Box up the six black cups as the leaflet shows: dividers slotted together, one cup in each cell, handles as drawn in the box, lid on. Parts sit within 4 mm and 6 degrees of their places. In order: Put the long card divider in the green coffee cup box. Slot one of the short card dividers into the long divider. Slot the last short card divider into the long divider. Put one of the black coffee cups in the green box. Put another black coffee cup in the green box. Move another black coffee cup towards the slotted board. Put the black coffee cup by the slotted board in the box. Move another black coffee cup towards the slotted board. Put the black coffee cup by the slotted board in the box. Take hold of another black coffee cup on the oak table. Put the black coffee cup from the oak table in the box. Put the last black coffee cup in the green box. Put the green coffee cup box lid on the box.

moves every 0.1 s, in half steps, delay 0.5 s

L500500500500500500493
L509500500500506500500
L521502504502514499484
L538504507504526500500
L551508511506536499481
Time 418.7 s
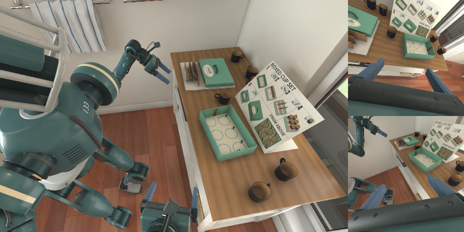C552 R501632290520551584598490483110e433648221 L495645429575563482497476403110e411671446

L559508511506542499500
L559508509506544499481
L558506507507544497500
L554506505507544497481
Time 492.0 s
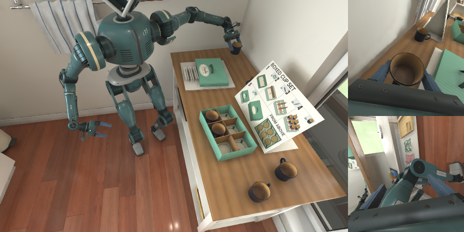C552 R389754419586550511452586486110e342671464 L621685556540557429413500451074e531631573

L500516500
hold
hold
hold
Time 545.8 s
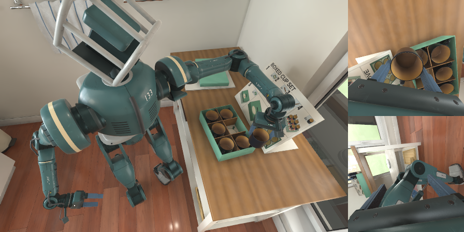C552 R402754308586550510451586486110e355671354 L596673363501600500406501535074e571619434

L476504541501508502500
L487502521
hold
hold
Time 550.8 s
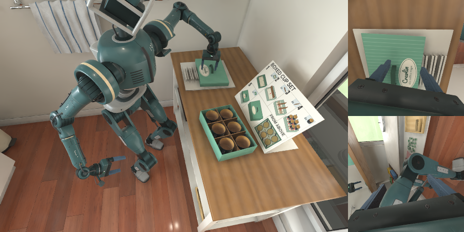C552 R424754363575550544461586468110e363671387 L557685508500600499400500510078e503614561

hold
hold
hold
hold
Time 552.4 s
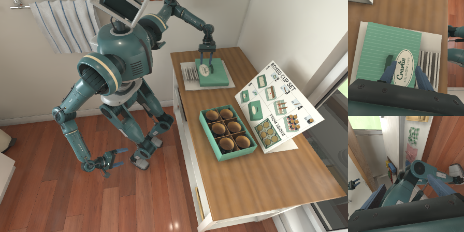C552 R425754372572550549463586466110e363671391 L560685513500586449400499499050e495616572

hold
hold
hold
hold
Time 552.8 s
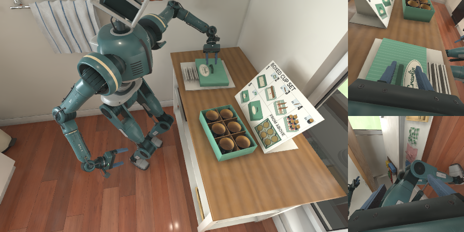C552 R425754372572550549463586466110e363671391 L569685514503565424400500496050e500618571

hold
L499500498
hold
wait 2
L503520501500500500497
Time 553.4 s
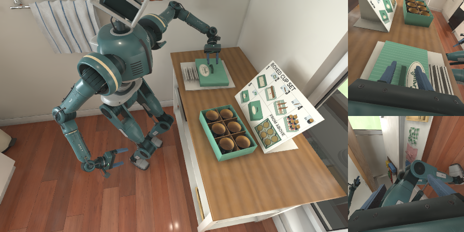C552 R425754372572550549463586466110e363671391 L570685514504563422400500495050e501619570

L503540501
L503544501500500500489
L501536502500500500483
L500528500
L500520500
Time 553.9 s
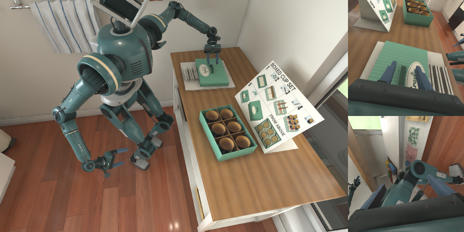C552 R425754372572550549463586466110e363671391 L569685514504563422400500495050e501619570

L500512500
hold
hold
L500498500500500500477
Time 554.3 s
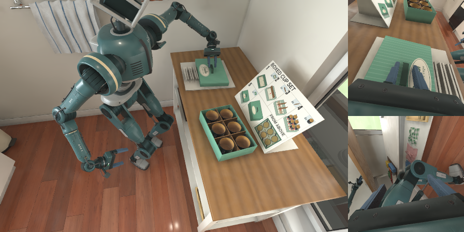C552 R425754372572550549463586466110e363671391 L570693514503563422400500495030e505620568

hold
L500500500
hold
hold
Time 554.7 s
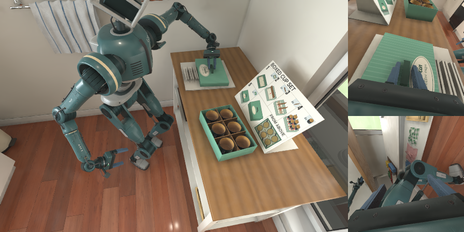C552 R425754372572550549463586466110e363671391 L570695514504563422400500495030e506620568

hold
hold
hold
L500470500
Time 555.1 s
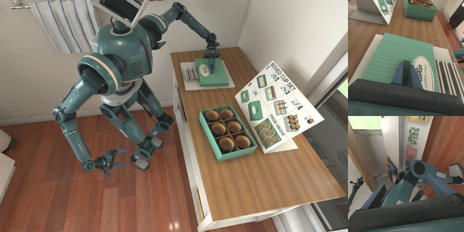C552 R425754372572550549463586466110e363671391 L570695514504563422400500495015e506620568

L500438500e464496513
L500408496e456496515
L499398483e464498513
L501412452500498500500
L501442419500496500500
L502468394500496500500
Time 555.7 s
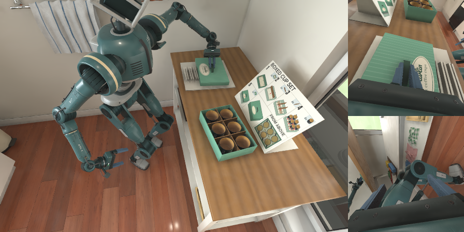C552 R425754372572550549463586466110e362671391 L570689514504563422400500495015e503619570

L500484386500496500500
L500492384497494499500
L500494386497494499500
L500494386500494500500
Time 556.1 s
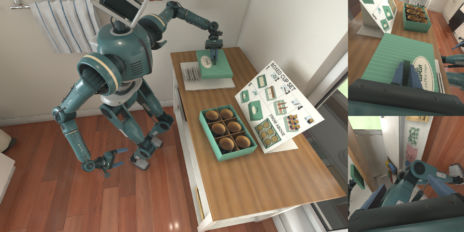C552 R425754372572550549463586466110e363671391 L570672505505563423400500493015e499619571

L502494385500496500500
L502498385500496500500
L503498387500496500500
L500500386500494500500e573502442
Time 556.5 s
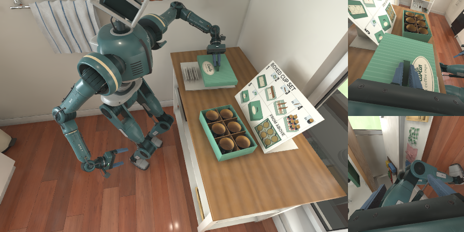C552 R425754372572550549463586466110e363671391 L570670481508563423401500490015e507619568

L500500386498494501500e573496433
L501502388498494501500
L503506387500494500500
L502506385500494500500
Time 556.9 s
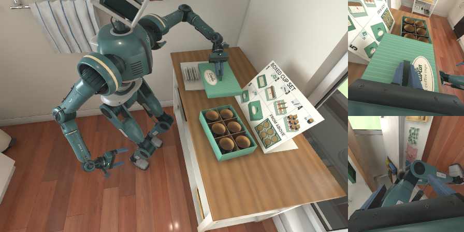C552 R425754372572550549463586466110e363671391 L571669457510563423401500487015e521621559

L503508387500494500500
L503506387500494500500
L503508387500494500500
L503510387500492500500e534500393
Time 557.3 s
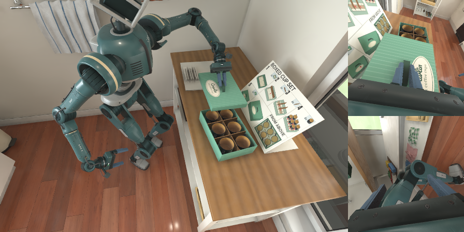C552 R425754372572550549463586466110e363671391 L571669436513563423401500483015e533620548

L504510389
L504510395502494499500
L505510408502494499500
L504508430500494500500
